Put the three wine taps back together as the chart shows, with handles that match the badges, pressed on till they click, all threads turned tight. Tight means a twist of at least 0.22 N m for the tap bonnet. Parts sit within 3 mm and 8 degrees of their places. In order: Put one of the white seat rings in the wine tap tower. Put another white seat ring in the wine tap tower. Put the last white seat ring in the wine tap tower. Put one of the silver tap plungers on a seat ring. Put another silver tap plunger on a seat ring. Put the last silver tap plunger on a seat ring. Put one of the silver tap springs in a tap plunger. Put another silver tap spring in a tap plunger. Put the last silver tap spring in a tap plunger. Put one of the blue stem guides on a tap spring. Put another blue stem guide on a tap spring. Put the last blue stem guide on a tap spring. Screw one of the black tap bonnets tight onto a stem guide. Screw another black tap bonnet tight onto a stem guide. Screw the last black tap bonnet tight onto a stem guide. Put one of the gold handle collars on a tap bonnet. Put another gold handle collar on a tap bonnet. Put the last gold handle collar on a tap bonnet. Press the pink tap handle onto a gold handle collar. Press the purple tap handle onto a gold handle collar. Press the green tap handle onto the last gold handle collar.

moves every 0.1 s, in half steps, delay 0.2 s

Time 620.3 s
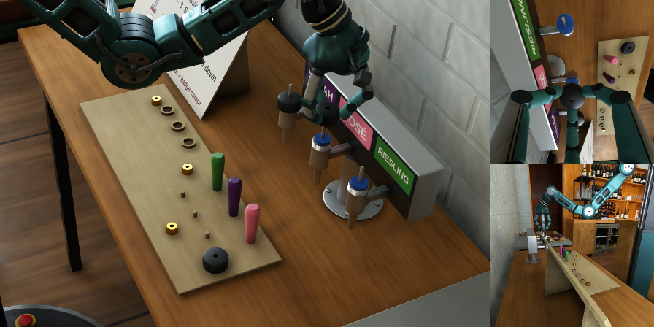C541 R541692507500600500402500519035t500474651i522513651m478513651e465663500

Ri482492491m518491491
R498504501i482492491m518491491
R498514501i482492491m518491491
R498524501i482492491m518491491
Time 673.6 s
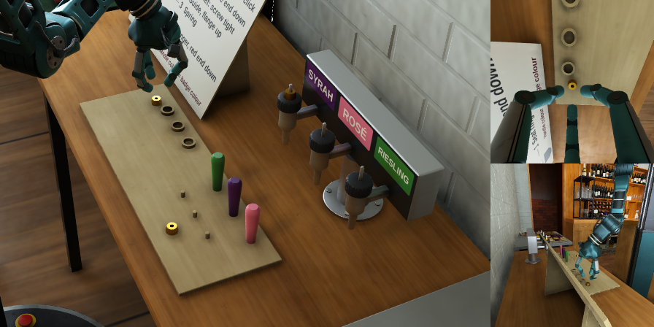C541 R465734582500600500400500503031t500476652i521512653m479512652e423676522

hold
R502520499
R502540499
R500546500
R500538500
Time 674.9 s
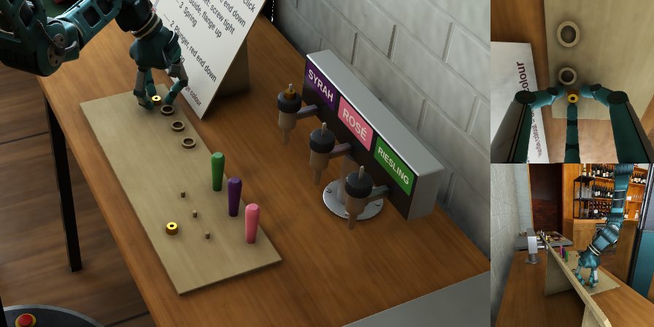C541 R466744582500600500400500503028t500479653i520511653m481511652e423676523

Rt500505500i495497500m503498500
Ri494497499
Rt500501499i496498498m502499499
Rt500504497i491495495m507496496
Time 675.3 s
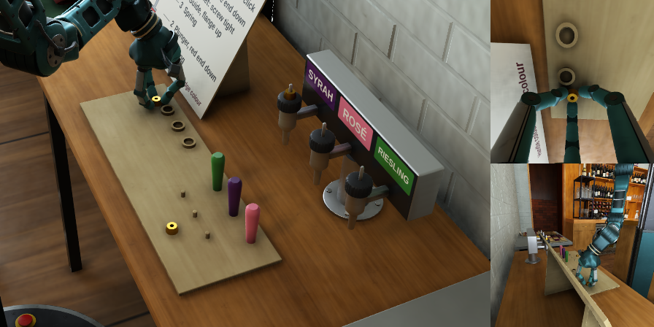C541 R465744582500600499400500503019t500484653i518510654m486508653e423676523

Rt500508496i489494494m511493494
Rt500509496i489494495m512493494
Ri490494495
Rm511493494
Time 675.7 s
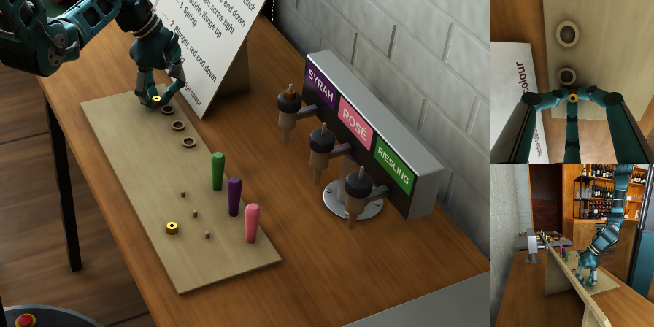C541 R466745582500600500400500503014t500486651i515508652m488507651e423676523

Ri489494494
Rm511493493
hold
R500496500
R502474499500502500500
R506446494500506500500
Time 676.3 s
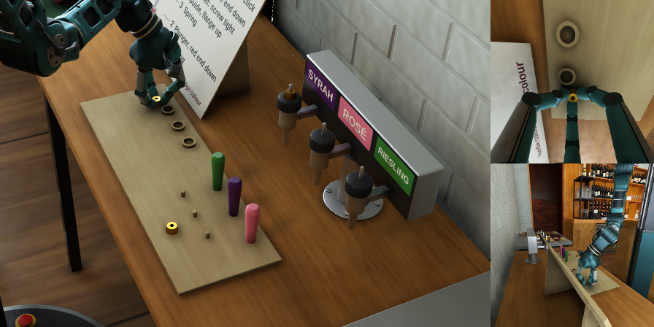C541 R466745582500600500400500503013t500486651i514508651m488507651e423676522

R520426480500510500500
R535416466500512500500t500509496i490494495m510492494
R550420452500514500500m510492494
R558430442500514500500m510492494
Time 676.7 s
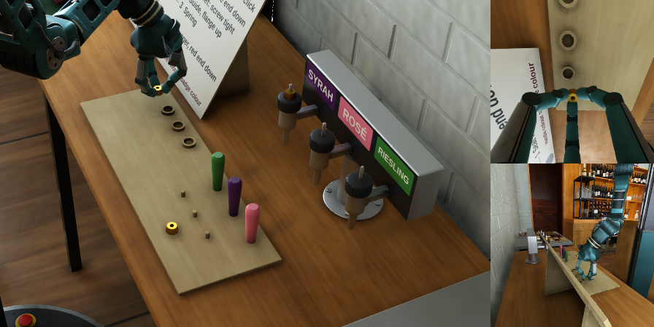C541 R468733579500600500400500509013t500486651i514508651m488507651e424677520

R563440436498514501500i490493495m510492494
R567444434498514501500m510492494
R570448434500514500500m510492494
R571450433499514498500i490493494m510492493
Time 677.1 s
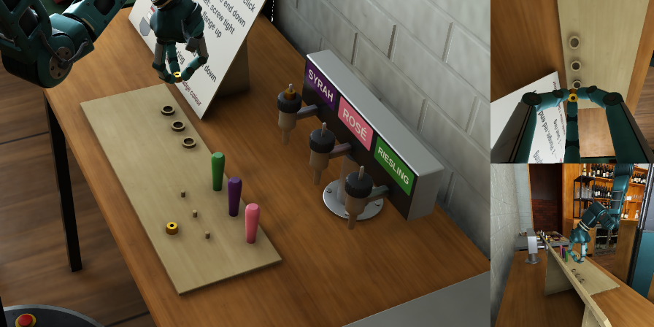C541 R481718567500600500402500519013t500486651i515508652m488507651e429677517

R572454430499516498500i490493494m510492493
R572454430499516498500i490493494m510491493
R572458430498514501500i490493495m510491494
R572460430498514501500i490493495m510491494
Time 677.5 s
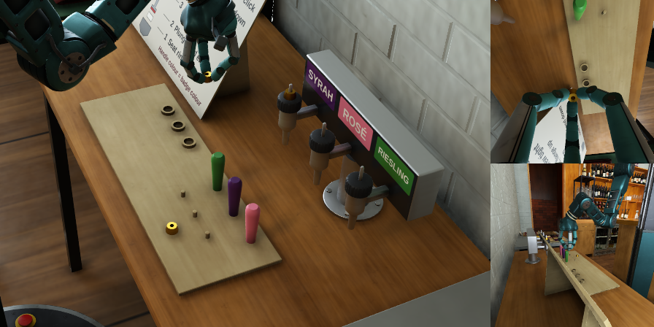C541 R496708552500600501404500530013t500486651i514508652m488507651e436676514

R572462428500514500500i490493495m510491494
R572462428499514498500i490493495m510491494
R572464428499514498500i490493495m510491493
R574464429499514498500i490493495m510491493
